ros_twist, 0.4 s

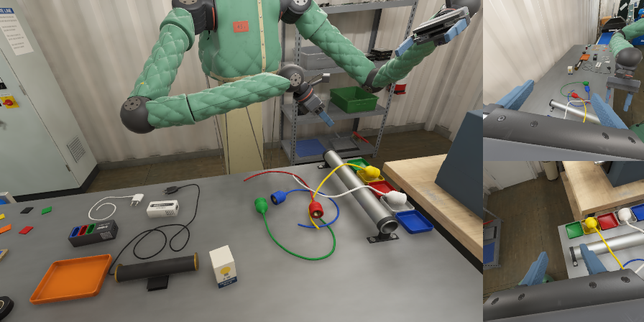R 581 131 205, 14 64 -76, 98 -22 0, 62. L 736 291 448, 32 -89 -33, -91 -19 -38, 110. Camera 1271 -373 571, -81 20 -54, 29 95 -8

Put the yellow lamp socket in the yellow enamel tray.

right_twist: {linear: {x: -0.033, y: -0.026, z: 0.020}, angular: {x: 0.03, y: 0.00, z: 0.00}}
right_gripper: {position: 0.062}
left_twist: {linear: {x: 0.001, y: 0.000, z: -0.001}, angular: {x: 0.00, y: 0.00, z: 0.00}}
left_gripper: {position: 0.110}
